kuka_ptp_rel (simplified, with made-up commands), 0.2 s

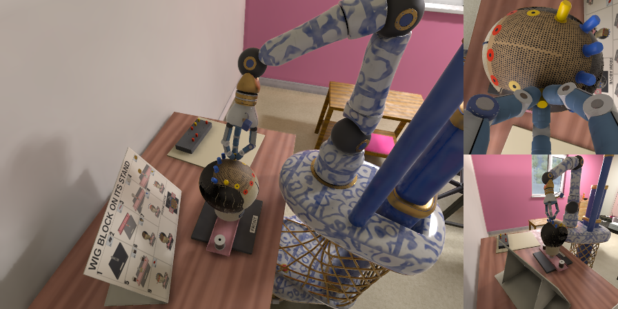R joints -57 -4 -26 122 27 56 11, 314 257 303, -9 41 -91, 99 10 -6, 4, tips 0 -8 146, 10 6 146, -9 6 145. Torso joints 518. Base. Camera 51 697 823, 37 -59 -71, -84 -55 2

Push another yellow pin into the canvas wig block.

PTP_REL {A1 -0.19, A2 0.76, A3 0.29, A4 0.46, A5 0.72, A6 -1.11, A7 -0.37}
GRIP(31.6)
